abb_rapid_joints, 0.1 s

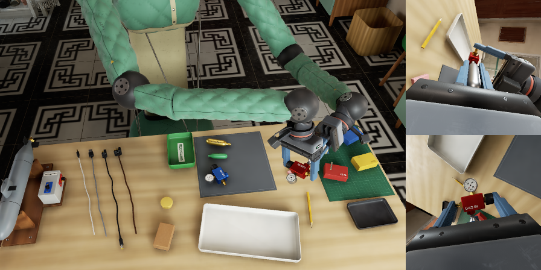R joints 64 -6 -62 65 -139 91 122, 901 272 129, 28 7 -96, -85 -44 -28, 82. L joints 24 31 -7 92 -92 63 -155, 886 316 143, 53 -79 -31, -1 -37 93, 21. Torso joints 696. Camera 1373 -118 920, -64 15 -76, 24 97 -2
T_ROB_R: MoveAbsJ [64.2,-5.7,-62.3,65.0,-139.4,91.1,121.7], vmax, fine, tool0;
T_ROB_R: g_MoveTo 82.3;
T_ROB_L: MoveAbsJ [24.3,31.0,-6.5,92.4,-92.3,62.6,-154.6], vmax, fine, tool0;
T_ROB_L: g_MoveTo 21.1;
Set_torso [695.6];

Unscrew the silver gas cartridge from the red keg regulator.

T_ROB_R: MoveAbsJ [64.2,-5.7,-62.3,65.2,-139.4,91.1,121.7], vmax, fine, tool0;
T_ROB_R: g_MoveTo 72.5;
T_ROB_L: MoveAbsJ [24.1,30.3,-5.8,92.2,-92.4,63.3,-128.2], vmax, fine, tool0;
T_ROB_L: g_MoveTo 0.2;
